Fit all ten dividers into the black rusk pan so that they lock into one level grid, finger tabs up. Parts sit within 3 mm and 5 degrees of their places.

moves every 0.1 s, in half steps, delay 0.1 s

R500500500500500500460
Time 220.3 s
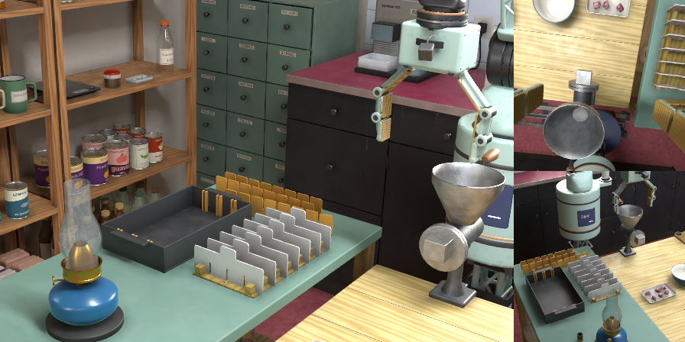C521 R585616596500600500420500561176e632451669

R492504509500506500460
R478512520500514500460
R463522536500522500460
R452528548500530500460
R445530555500534500460
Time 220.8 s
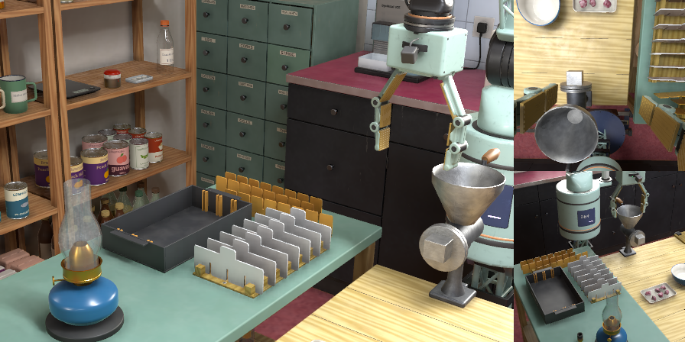C521 R578620603500600500431500573126e627452670

R442532555501536501460
R442532555501536501460
R443532557501536501460
R442532558502536504460
R441532557502536504460
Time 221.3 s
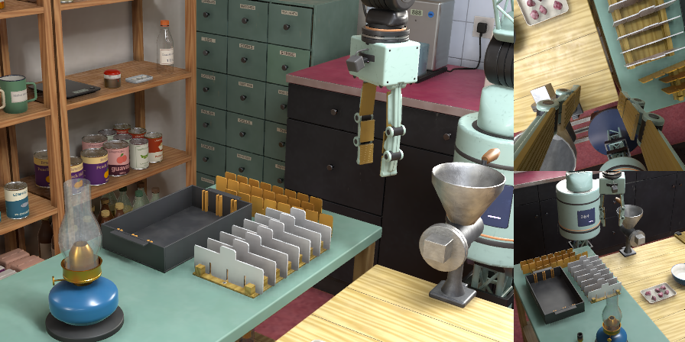C521 R562629619501600499460501592054e615455673

R441532557503536503460
R441532557503536503500
R443532554503536503500
R443530557503536503500
R443532557503536503500
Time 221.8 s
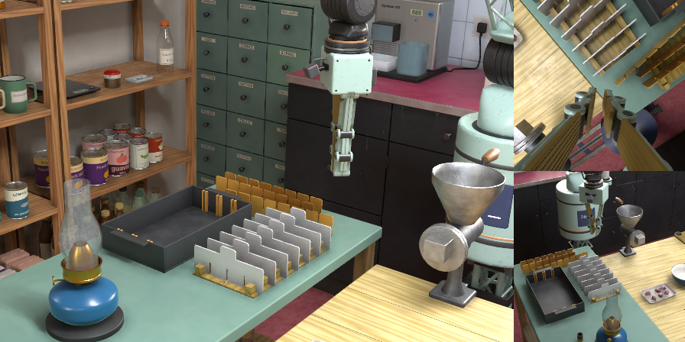C521 R546638635501600499494501600014e601459677

R442534555503536503500
R441532557502536504500
R441532557502536504500
R442532555503536503500
R442532555503534503500
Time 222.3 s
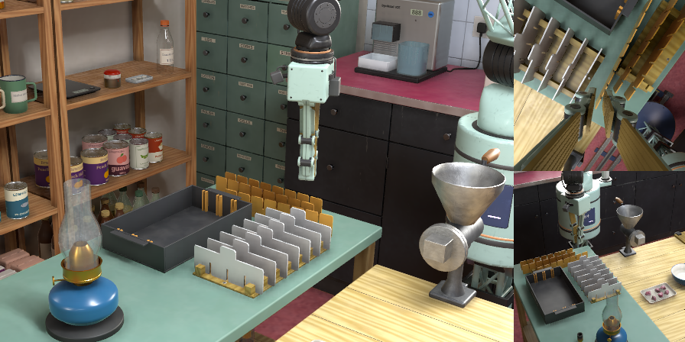C521 R530647650501600499529501596014e587465682

R445538552503532503500
R452546548503530503500
R464550532503522503500
R479546519502512504500
R492532506502506504500
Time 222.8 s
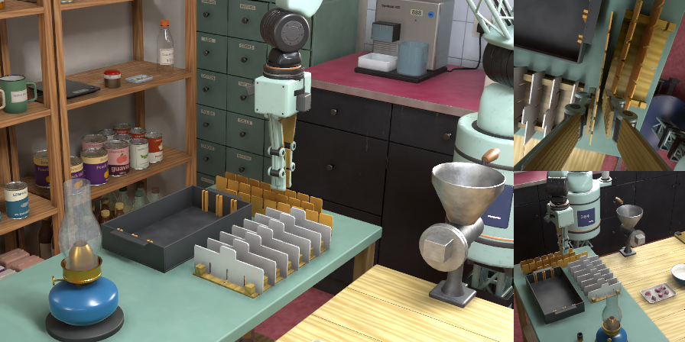C521 R518659661501600499551500586014e573474685

hold
hold
hold
R500502500500500500506
R497514500
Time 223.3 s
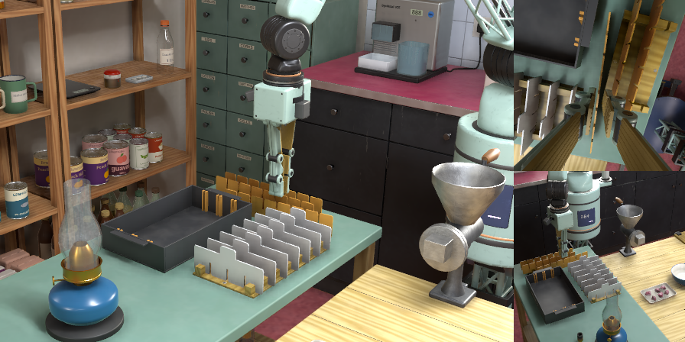C521 R518661661500600500552500586014e572475684

R494524500500498500500
R494534500
R499534501
R500534500
R500528500
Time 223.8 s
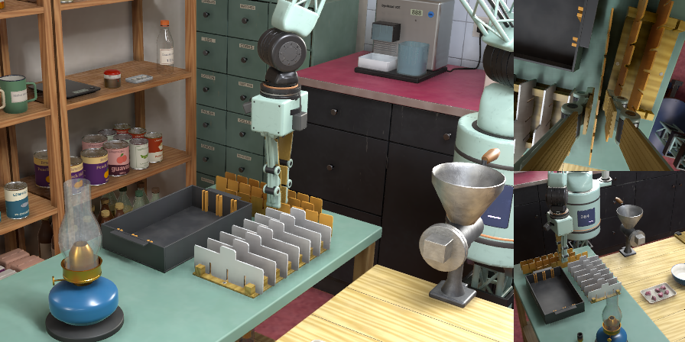C521 R517670661501600500551500586020e566480682

R500518500
hold
hold
R500498500501500501480
hold
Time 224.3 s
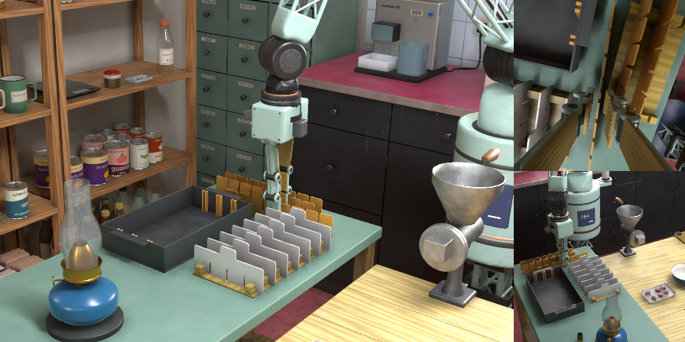C521 R517672661500600500551500586019e565481681

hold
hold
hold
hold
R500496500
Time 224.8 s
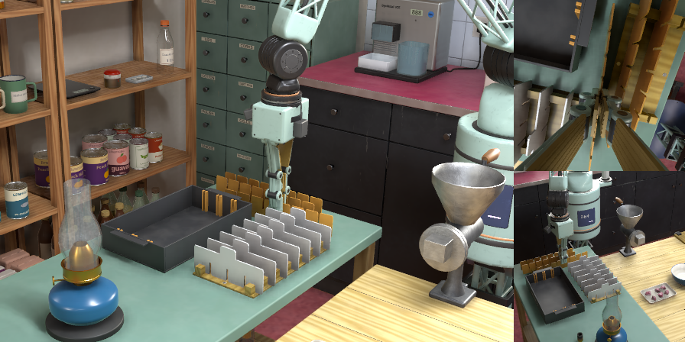C521 R517672661500600501551499586002e565481681

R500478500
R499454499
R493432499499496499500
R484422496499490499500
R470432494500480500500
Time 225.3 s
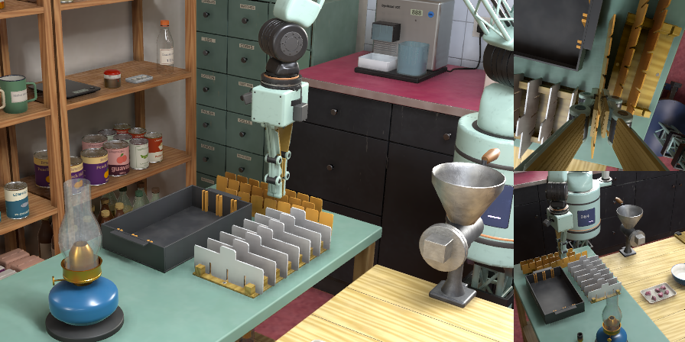C521 R516658661500600500548500588000e573473685

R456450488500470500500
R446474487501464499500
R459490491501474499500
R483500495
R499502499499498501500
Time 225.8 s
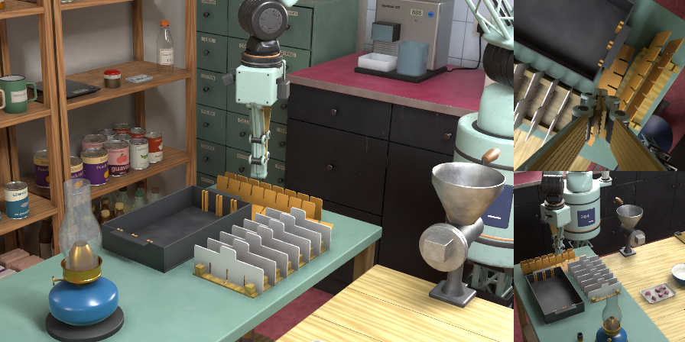C521 R506651658501600500526499596000e573474686

hold
hold
R503504520500510500532
R507508539500522500500
R508512552500530500500
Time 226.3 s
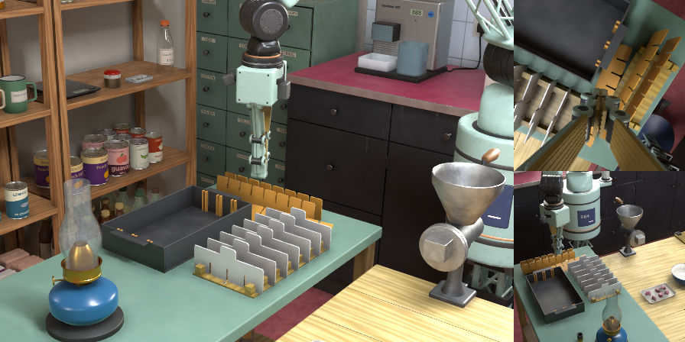C521 R507652663500600500534500594009e573473688

R510516559500534500500
R510524559500532500500
R508530552501528499500
R505538532503518500500
R503544517503508500500
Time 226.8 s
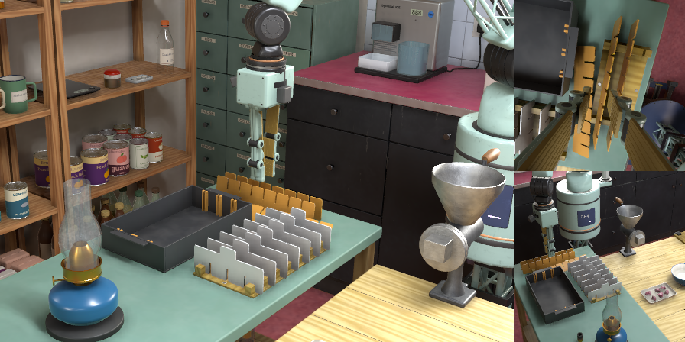C521 R509659676500600499558501582032e569474695

R503544506
R499542501
R500538500
R500532500
R501518499
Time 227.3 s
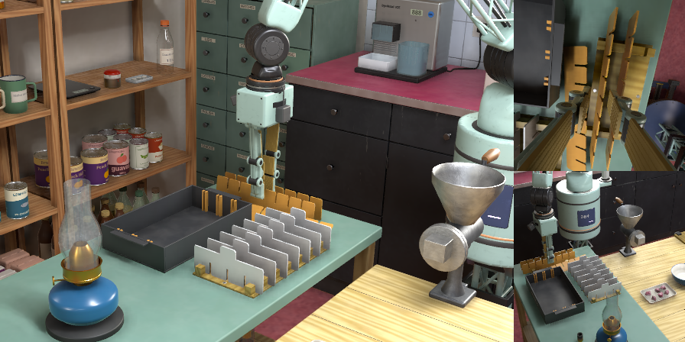C521 R509671677501600500558499581032e561481693

hold
R500498500
hold
R500500500500502500468
R500500500
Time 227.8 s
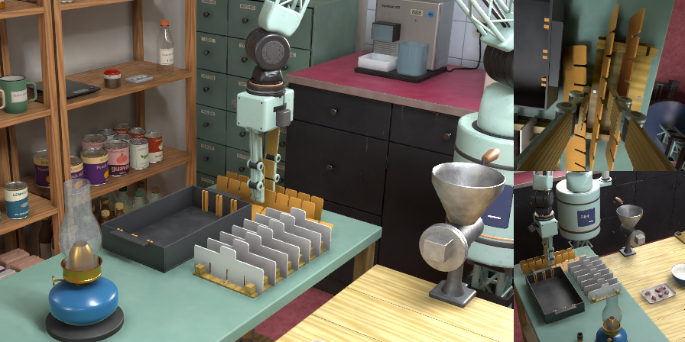C521 R509671677500600500559500581032e561481693

hold
hold
hold
hold
R500496500
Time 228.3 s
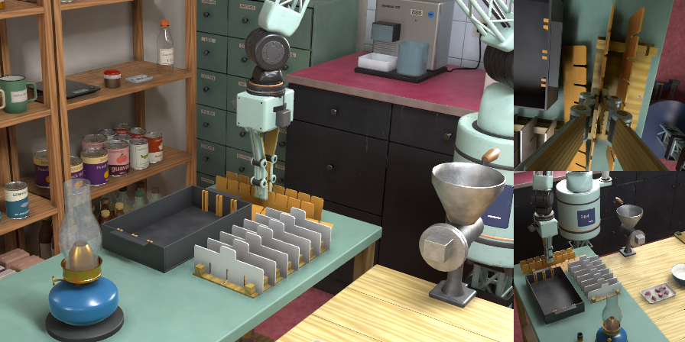C521 R509671677500600500559500581002e561482693

R500476500
R499452499500498500500
R491430495500492500500
R478426488500482500500
R467442482500472497500
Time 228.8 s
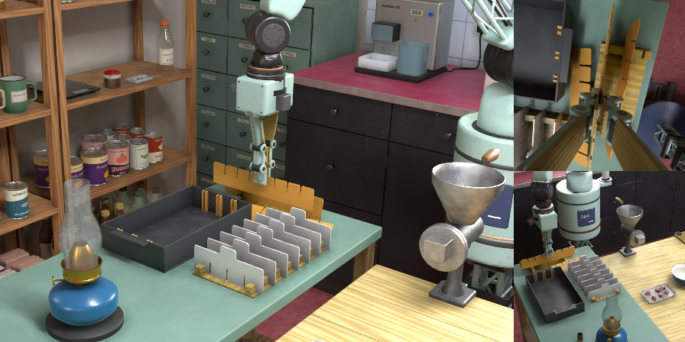C521 R506655675500600500551500586002e569474695

R458468477499466499500
R454488473500464500500
R456496474500464503500
R456500474500464503500
R456502474499464501500
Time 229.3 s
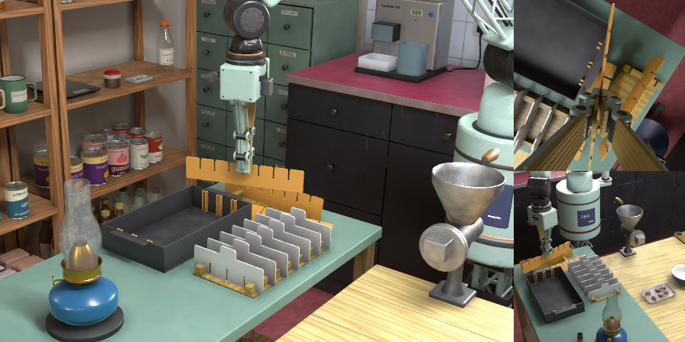C521 R495652669501600501522499598002e566477692

R454502473499464501500
R456500474499464501500
R456500474497464503500
R456502474497464503500
R456500474499464501500
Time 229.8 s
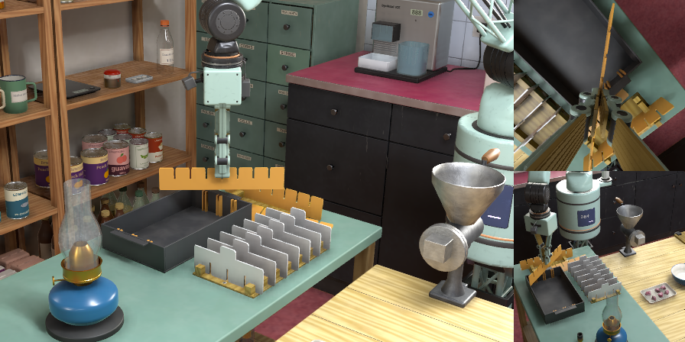C521 R483652662501600500486500599002e560484688

R456500474500464503500
R454500476500464503500
R457500476499464501500
R456502474499464501500
R456500474497464503500
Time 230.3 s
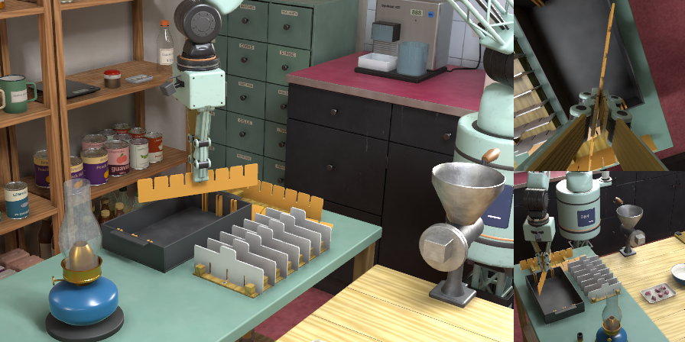C521 R470652655501600500453500588002e554491684

R457500476497464503500
R457500476500466503500
R457500476500466503500
R458504474499466501500
R464508480499470501500
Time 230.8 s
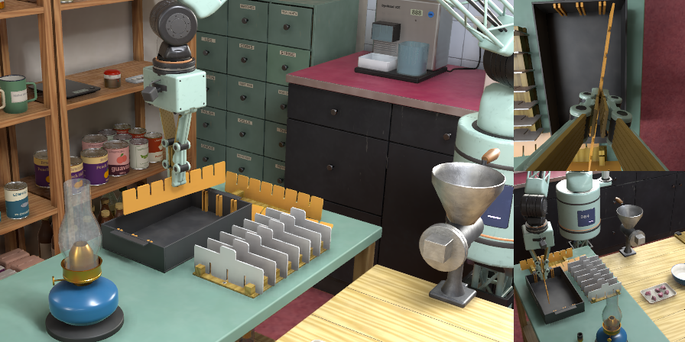C521 R459653648501600501426501567002e548500681

R471514484497476503500
R484508490499488504500
hold
hold
R501500501500500500500
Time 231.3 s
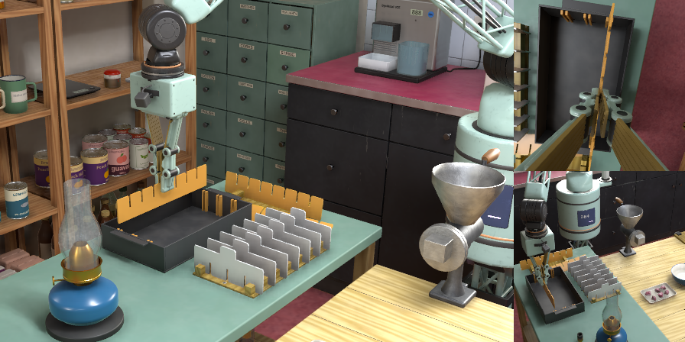C521 R455654646499600500419500559002e546503680

hold
R499508501
R499512501
R499518499
R500520500
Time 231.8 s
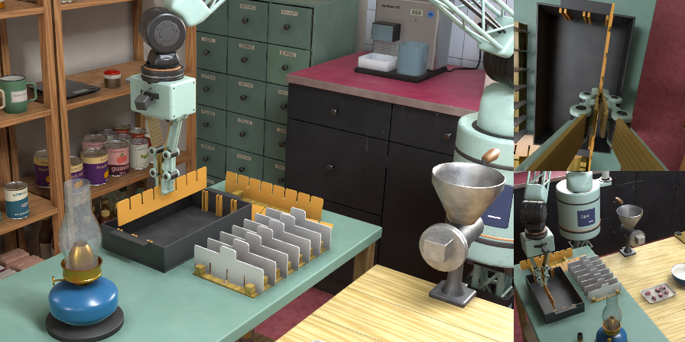C521 R455657646500600500419500559002e544504679

R500524500500500503500
R500528500
R501532499
R500536500
R500536500
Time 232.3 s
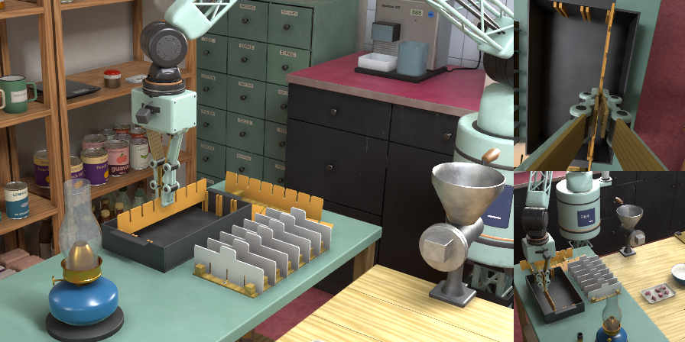C521 R454665646499600500419499559002e542508678

R500532500
R500524500
R500516500
R501508501
R500504500
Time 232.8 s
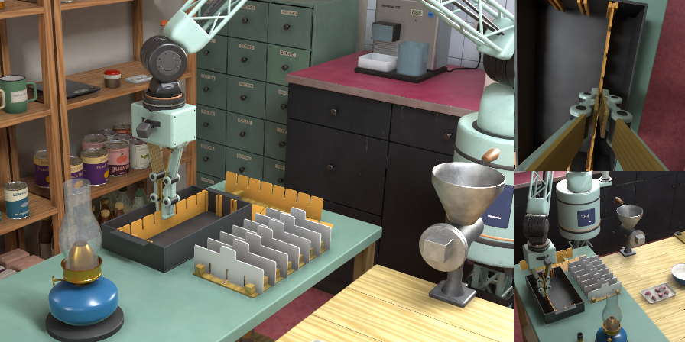C521 R454671646499600500419499559002e540511677

hold
hold
R501504501500500500510
R500504500500500500508
R500504500
hold
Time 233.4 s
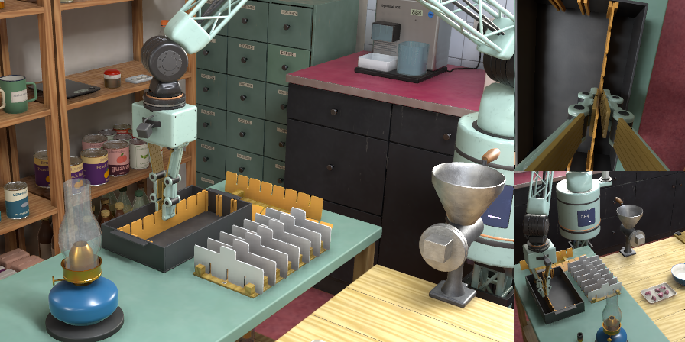C521 R454671646499600500419499559014e540511677

R500486500500500500518
R500462500
R510446507500492500500
R527446518500480500500
R539460526501470499500
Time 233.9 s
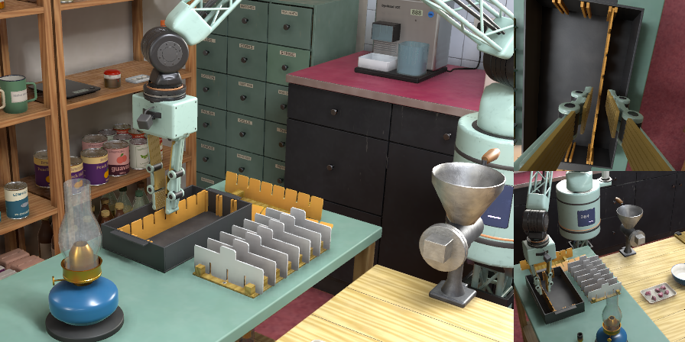C521 R457662648499600500415499553032e545504680

R546478530501466499500
R550494531500464497500
R550498531500462497500
R547498531501462499500
R549500533503464497500
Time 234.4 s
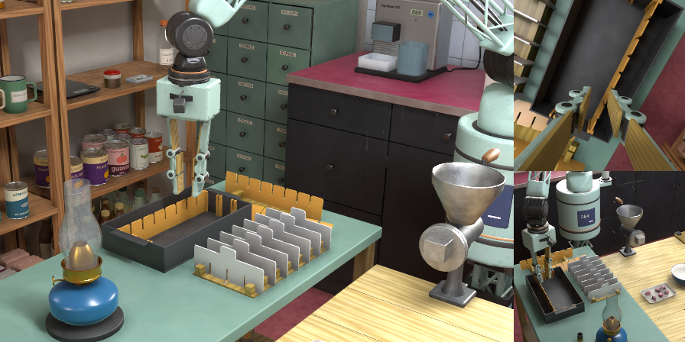C521 R469659655498600499403498524032e552493685

R549500533503464497500
R549500533500464497500
R552500533500464497500
R549500533503464497500
R550500531503464497500
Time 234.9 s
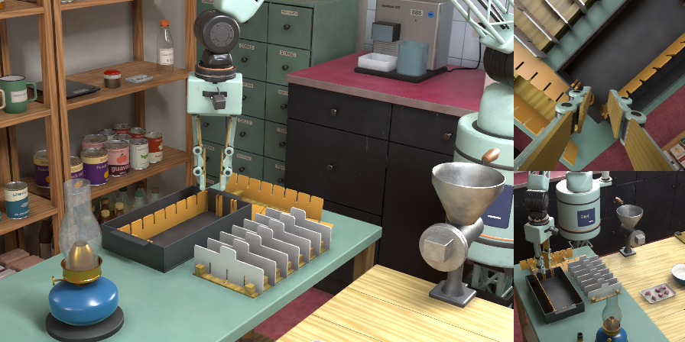C521 R483659664498600499401498489032e558485689

R550498531501462496500
R550498531500462497500
R549502530501464499500
R549500533501464499500
R550498534501464496500
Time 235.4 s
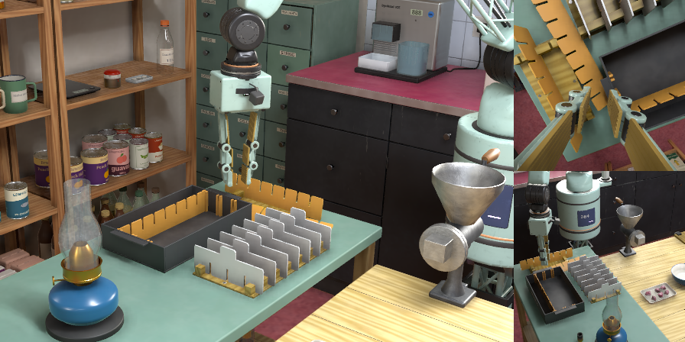C521 R498659674498600499413498451032e564478694

R549500533501464496500
R549500530503464497500
R549504530501464499500
R547510531501464499500
R537524527501472499500
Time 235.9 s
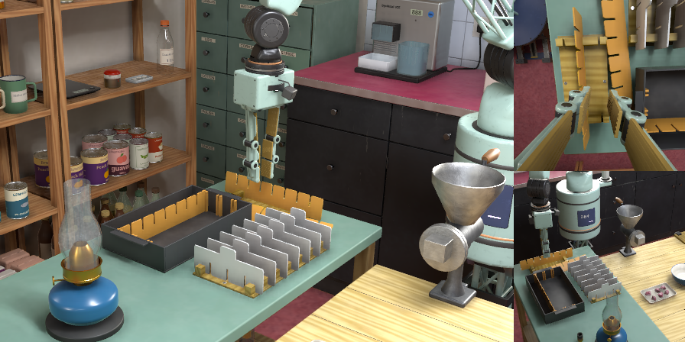C521 R512660683499600499435499424032e569473698

R522540515501484496500
R509546505501494496500
R503542500
R501530499
hold
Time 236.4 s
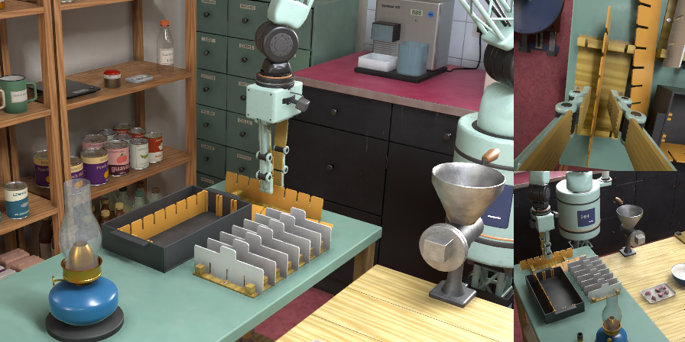C521 R515670685501600500441500419032e562479697

hold
hold
hold
R500500500500500500468
hold
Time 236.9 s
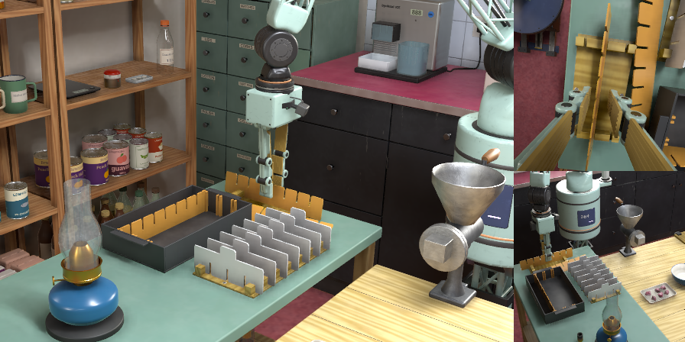C521 R514671684500600500441500419025e562479697

hold
hold
hold
hold
R500488500
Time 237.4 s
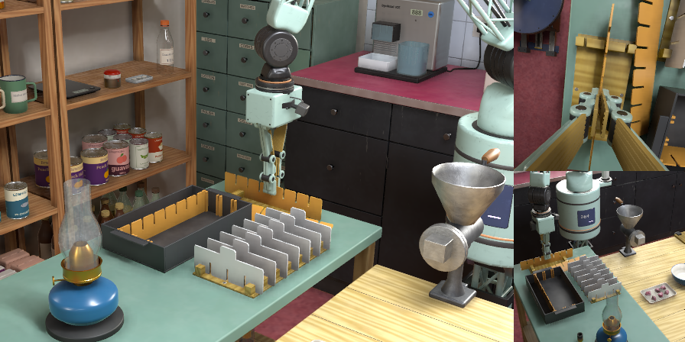C521 R514670684501600500441500419002e562479697

R500464500
R496440496500504500500
R486424489500512500500
R474434478500522500500
R465456470501530499500
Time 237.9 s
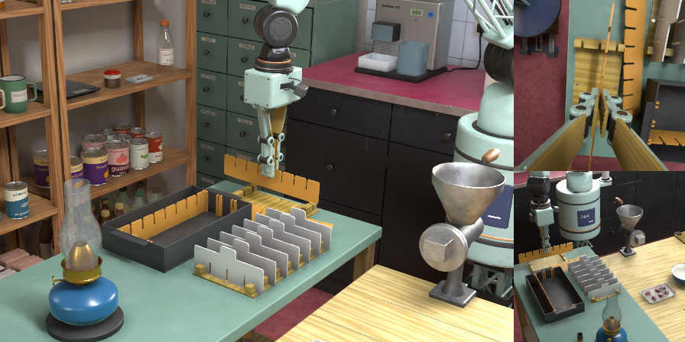C521 R512655682500600500434500425002e572471699

R458478463500536500500
R457492461500538500500
R457498461499536501500
R457502461499536501500
R458502463499536501500
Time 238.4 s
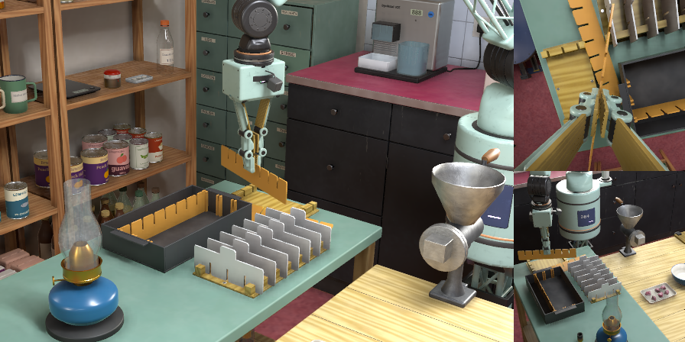C521 R500652672501600501412502452002e568475693

R458500463497536503500
R458500463500536503500
R458500463500536503500
R458500463499536501500
R458500466497536503500
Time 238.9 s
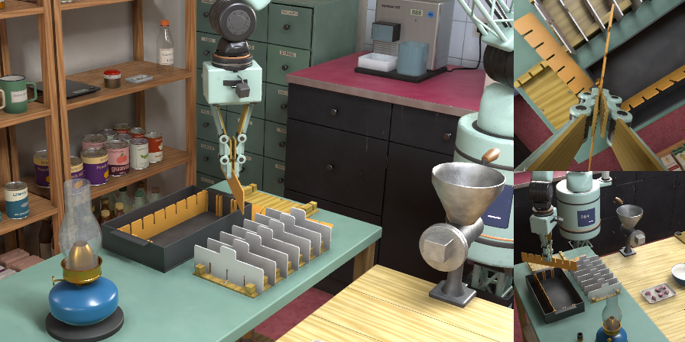C521 R489652662501600501401502486002e563481688

R458500463497536503500
R458500463500536503500
R458502463500536503500
R458500463499536501500
R460500464499534501500
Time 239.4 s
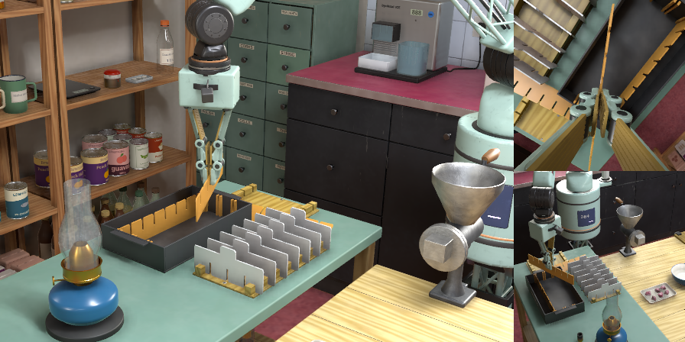C521 R476652650501600501403501524002e557489682

R460500464499534501500
R460500464499534504500
R460502464499534504500
R464506465499532501500
R470512474499528501500
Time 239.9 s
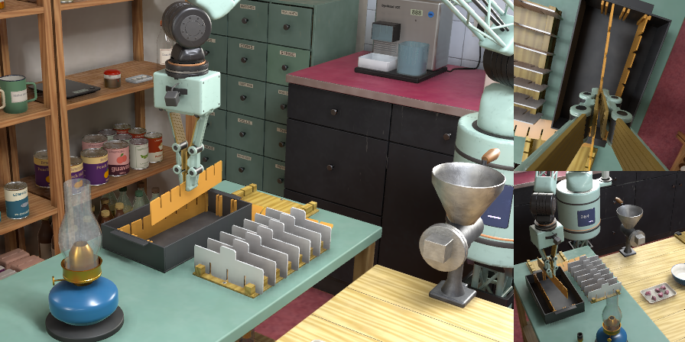C521 R466653642501600501414501552002e552497677

R478512482499518501500
hold
hold
R501498501500500503500
hold
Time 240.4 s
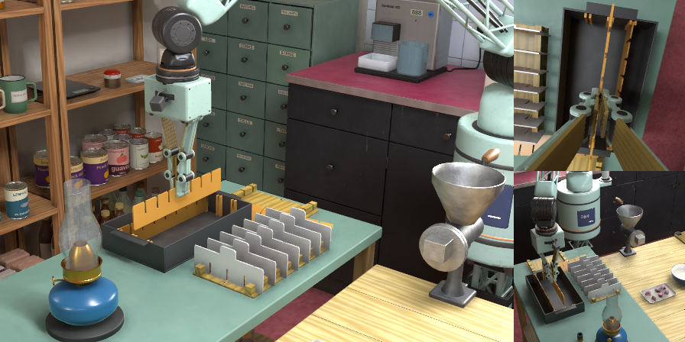C521 R463654639500600500419500558002e550499676

hold
R499506501499500499500
R497514500
R497518500497500500500
R500518500
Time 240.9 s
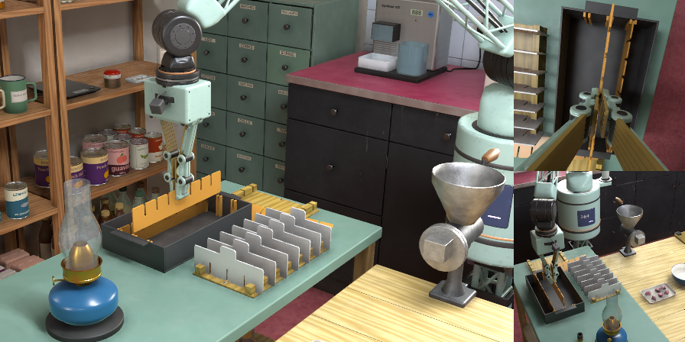C521 R463657639501600499419501558002e549501676

R501522501
R500528500
R500534500
R500536500
R500536500
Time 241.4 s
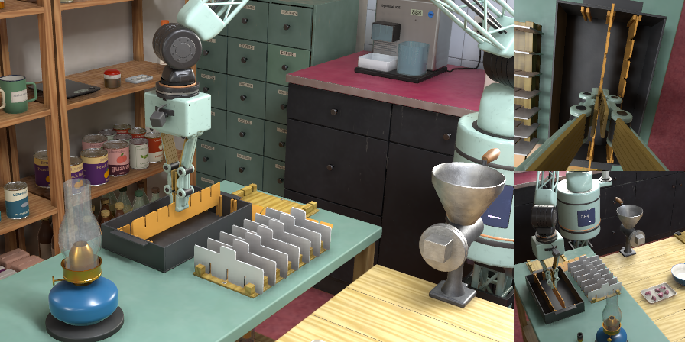C521 R463665639501600499419501558002e546505675

R500530500
R500524500
R500518500
R501508501
hold
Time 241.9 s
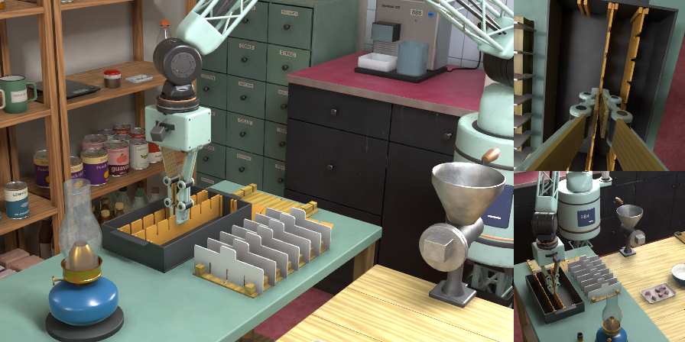C521 R463671639500600499419501558002e544508674

R500504500
hold
R500504500500500500510
R500504500500500500508
hold
R500504500
R500496500500500500506
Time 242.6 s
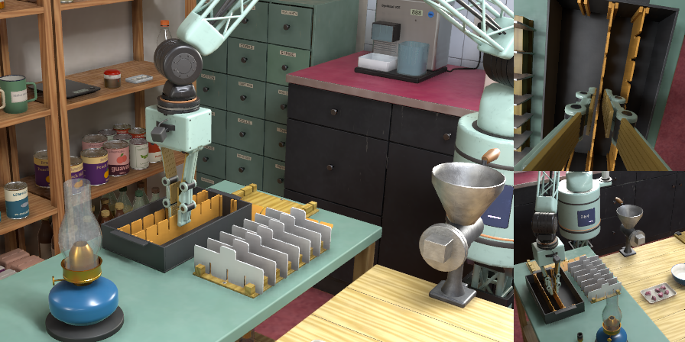C521 R463672639500600499419501558014e544508674

R500474500
R503452500500502500500
R517438508496512499500
R530444518491522497500
R542464526490528496500
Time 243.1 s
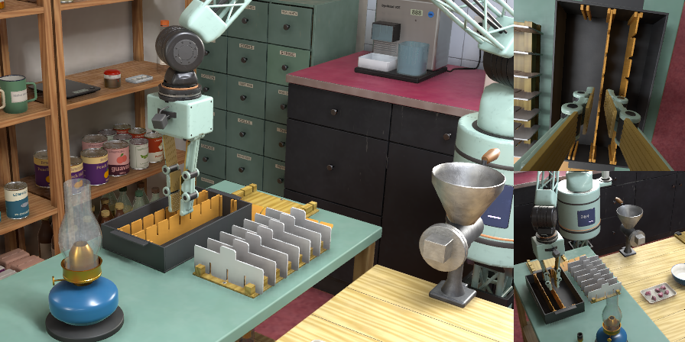C521 R467660641500600496424503565020e550498678

R549486527487532496500
R550500529486534495500
R552500533484534493500
R552500530484534493500
R553502531486534495500
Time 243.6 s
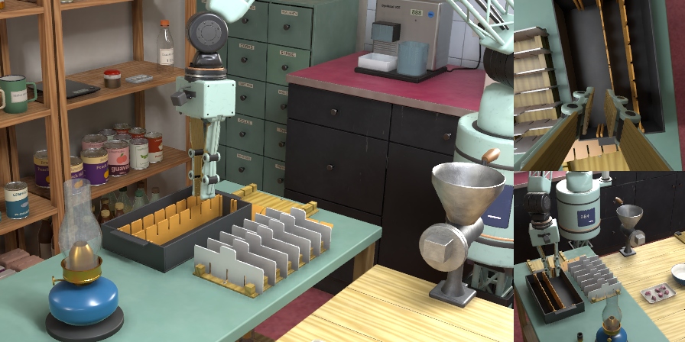C521 R479658648499599484446513583020e556487689

R552500530486534495500
R552502530487534493500
R552500530487534493500
R553502528486534495500
R550502529486534495500
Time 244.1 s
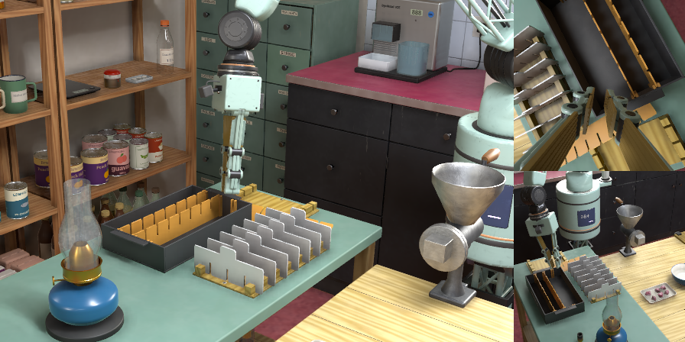C521 R493658657495596472476526594020e562479698

R550502529484534493500
R549500527486532495500
R549500527487530493500
R547502526487530493500
R544504526489530495500
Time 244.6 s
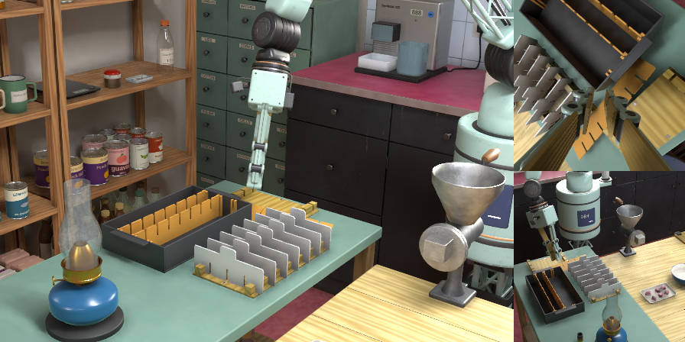C521 R507659664487591462507540592020e566474707

R547502526487532496500
R547504526487532496500
R543512522489530495500
R536526512489528495500
R524538501490524496500
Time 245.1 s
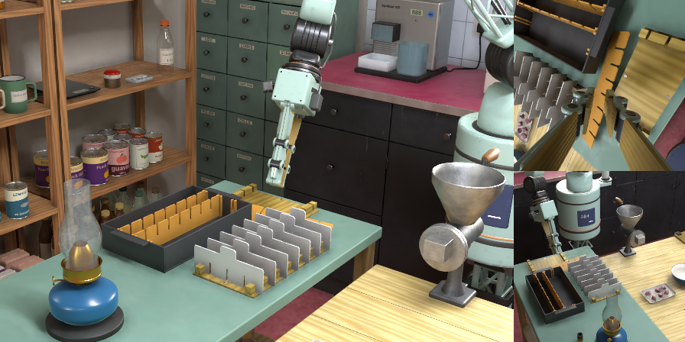C521 R519660671477587456535549580020e566473712

R508542491494514497500
R497540483
R492538482
R491532483
R490530485
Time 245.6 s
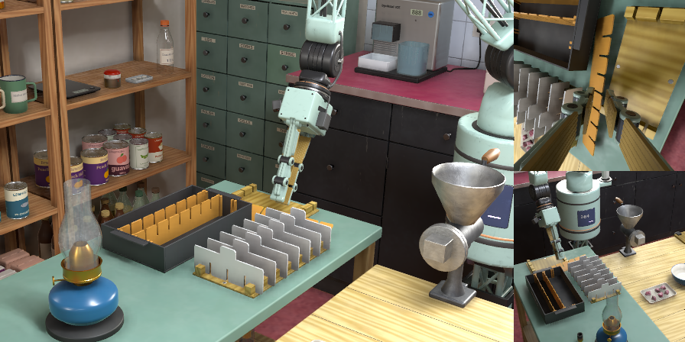C521 R520671668474586455542552574020e556483708

R491524486
R496514493
hold
hold
hold
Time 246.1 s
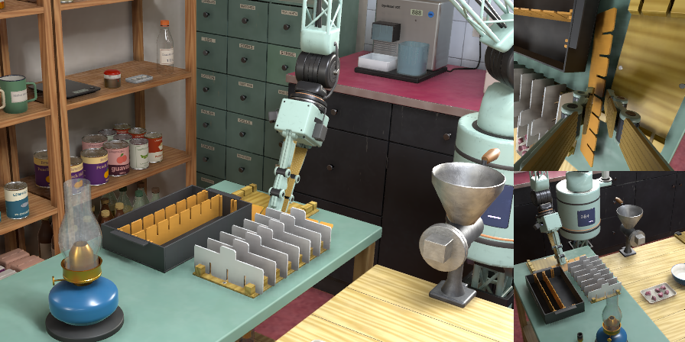C521 R518675666474586455542552575020e553486706

R498494496
R497490492
R496490490
R493492490
R491496486
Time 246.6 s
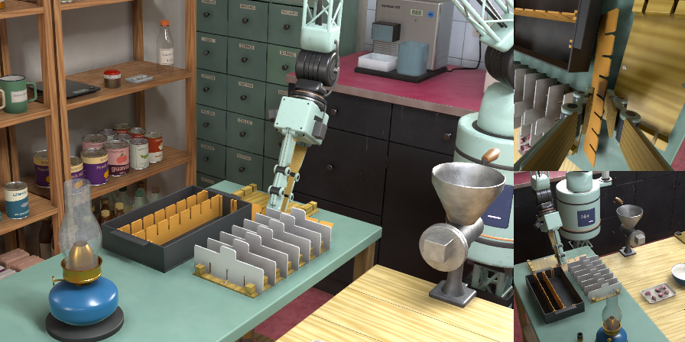C521 R518674664474586455542552575020e555484705

R491500483
R491502486
R494502489
R497500494
hold
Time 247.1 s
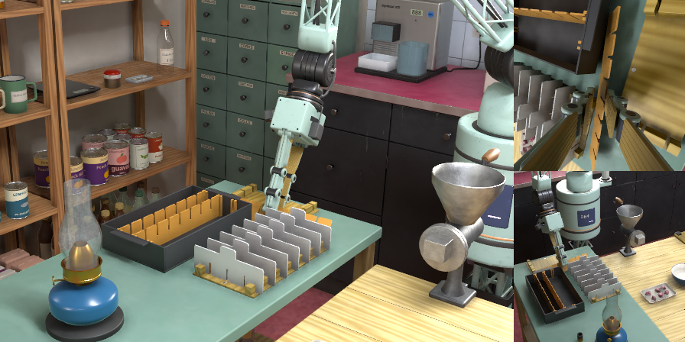C521 R516674661475586455542551575020e555485702

R500500500500500500480
hold
hold
hold
hold
